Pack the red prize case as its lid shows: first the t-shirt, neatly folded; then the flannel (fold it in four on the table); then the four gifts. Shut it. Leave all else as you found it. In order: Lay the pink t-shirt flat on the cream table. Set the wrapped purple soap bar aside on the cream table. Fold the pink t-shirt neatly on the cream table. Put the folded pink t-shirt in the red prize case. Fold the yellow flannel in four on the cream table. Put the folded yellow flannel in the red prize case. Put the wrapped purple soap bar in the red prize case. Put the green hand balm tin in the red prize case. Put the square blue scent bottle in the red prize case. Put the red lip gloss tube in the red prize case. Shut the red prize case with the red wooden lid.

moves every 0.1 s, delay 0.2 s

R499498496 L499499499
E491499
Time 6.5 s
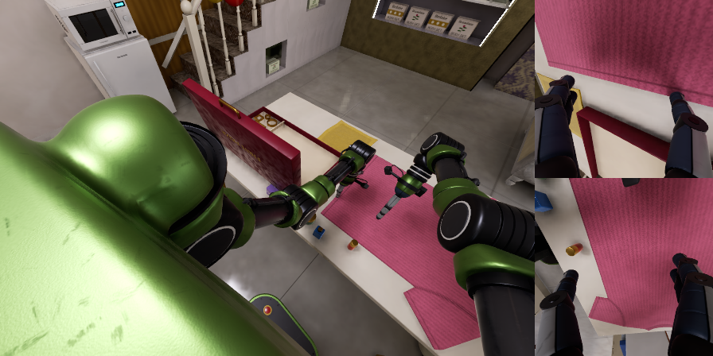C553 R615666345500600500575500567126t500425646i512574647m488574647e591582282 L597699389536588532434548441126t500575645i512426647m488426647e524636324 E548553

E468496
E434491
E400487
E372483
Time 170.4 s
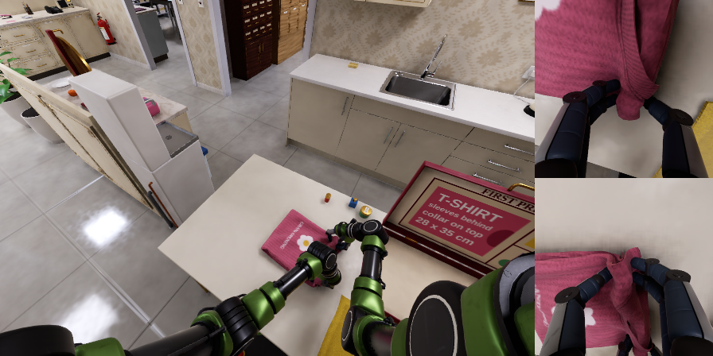C549 R582731354489599508579514440021t500478645i512517646m488515647e565661263 L555731315484598512584520450018t500522646i512487648m488487647e483651266 E494549

Rt500501500i500495500m500493499 Li500502499m500507499
Ri500495500m500492499 Li500502499m500507499
Ri500494500m500492499 Lt500492498i500507497m500506497
Ri500494500m500492499 Lt500481493i500516493m500514493
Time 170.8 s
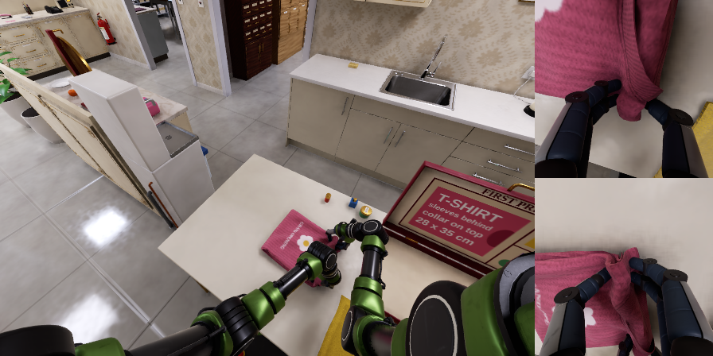C549 R582731354489599508579514440020t500477646i512515647m488513648e565661263 L555731315483598512584521450016t500523646i512488648m488490648e483651266 E494549

Rt500502499i500494499m500497498 Lt500471487i500523489m500521488
Ri500498499m500496498 Lt500473486i500522489m500521488
Rt500514496i500490496m500488495
Rt500524490i500483492m500479491 Lt500477488
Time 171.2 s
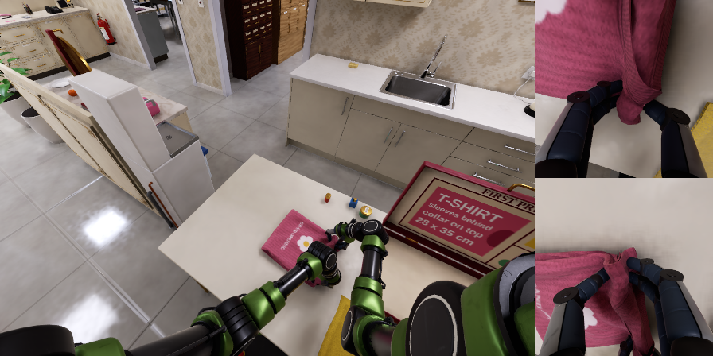C549 R582731354489599508579514440019t500475646i512512647m488510648e565661263 L555732315483598512584521450005t500515643i512493646m488493646e483651266 E494549

Rt500531485i500477488m500474486
R499501499
Rt500527487m500476487 Lm500520490
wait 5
R499495499501500499500 L498497498500500499500
R498490500 L498492498500500498500
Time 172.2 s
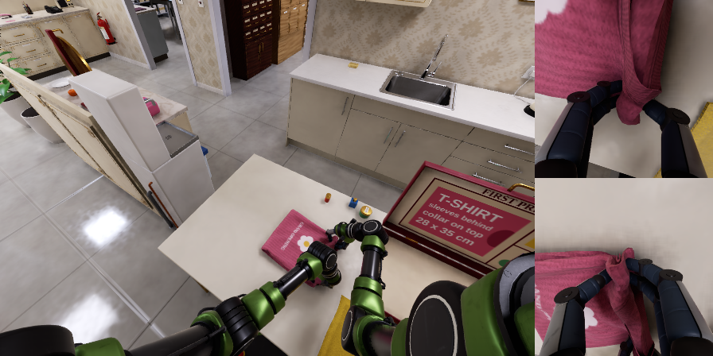C549 R582731354489599508579514440011t500480644i512509646m488508647e565661263 L555731315483598512584521450005t500515643i512493645m488493645e483651265 E494549

R498485500501501498500 L497486499500500497500
R497482500501501498500 L497482499500499496500
R497480500501501498500 L497479499500499496500
R497479501501501498500 L497478499501499496500
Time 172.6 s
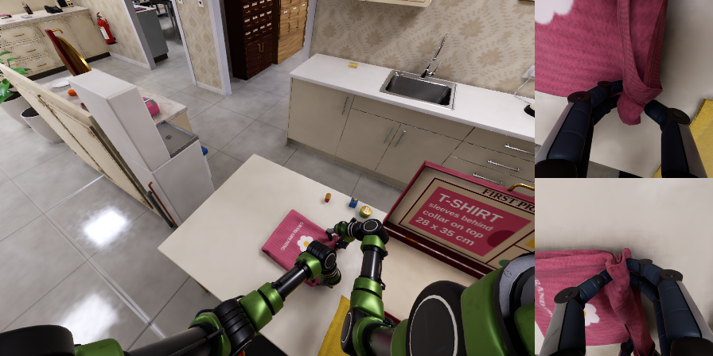C549 R582729354490599508579513440011t500480644i512509646m488508647e564661262 L554729314485598512584519450004t500515643i512494645m488494645e482652264 E494549

R497478501501501498500 L497477499501499496500
R497477501501502498500 L497477500501499496500
R497476501501502497500 L497476500
R496475501 L496475501500500496500
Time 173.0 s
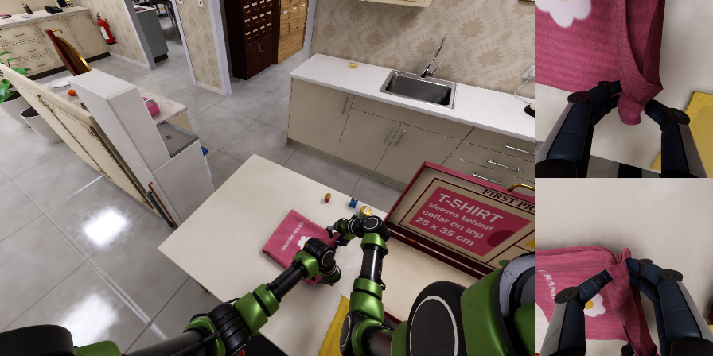C549 R581723355492599510578512439011t500480644i512509646m488508647e563661260 L554723314489599513586516451004t500515643i512494645m488494645e478654262 E494549

R496474501501501498500 L496474501501500496500
R496473501501501498500 L495474501501500496500
R496473501501501498500 L495473501501499496500
R496473501501501498500 L495473501
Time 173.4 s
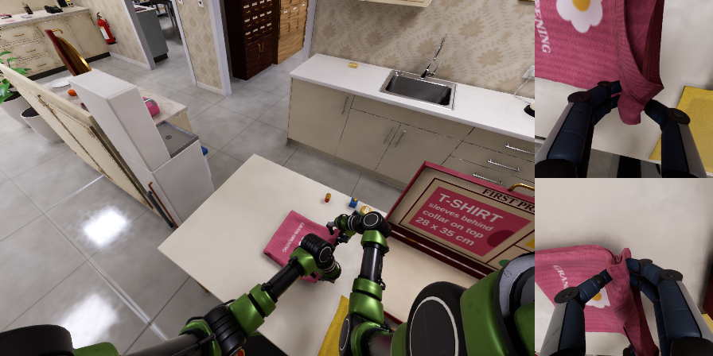C549 R580716355494599510578511438011t500480644i512509646m488508647e563662259 L553715315493599513586513451004t500515643i512494645m488494645e476655261 E494549

R496480500 L496480501500499497500
R497487500501501499500 L497488500
L498495499500500499500
hold
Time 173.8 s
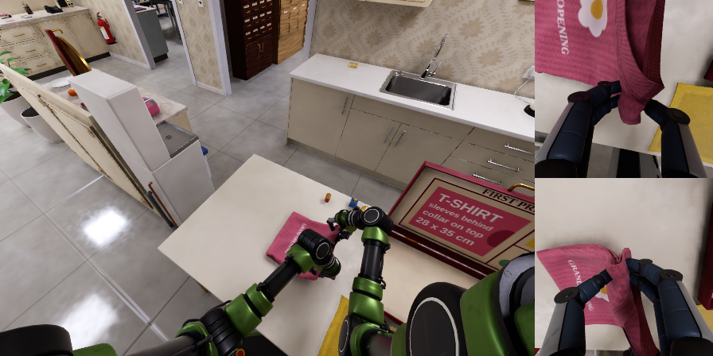C549 R579708356496599511577510438011t500480644i512509646m488508647e562662258 L552708316496599514587510452004t500515643i512494645m488494645e474656260 E494549

hold
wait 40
R495491502501500499500 L494491501501500499500
R490484505502500498500 L489484505502500498500
R486477508503500498500 L485477508503499498500
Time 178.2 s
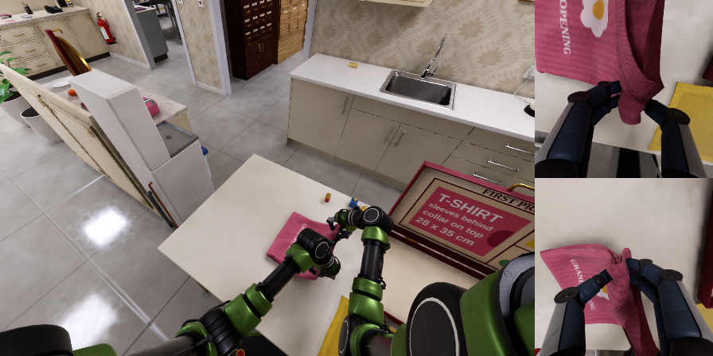C549 R579708356497599512577510437011t500480644i512509646m488508647e562662258 L552708316497599513587510452004t500515643i512494645m488494645e473656260 E494549

R483474510504500498500 L483474509503499497500
R483472511504500498500 L483473510504499497500
R482472511505499498500 L482473510
R482473511504500497500 L482473511504499498500
